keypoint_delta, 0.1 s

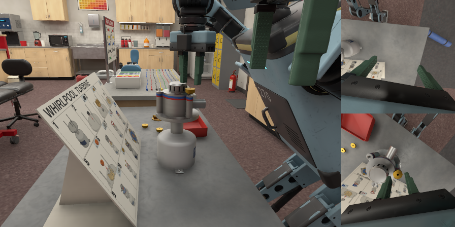R 55 102 584, 0 100 -1, 77 -1 -64, 35. L 124 27 260, 0 100 0, -4 0 -100, 110. Base. Camera 375, 0 32 95, 100 -1 0

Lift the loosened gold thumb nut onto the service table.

R500500499521500517479500486 L500500500 B500500500
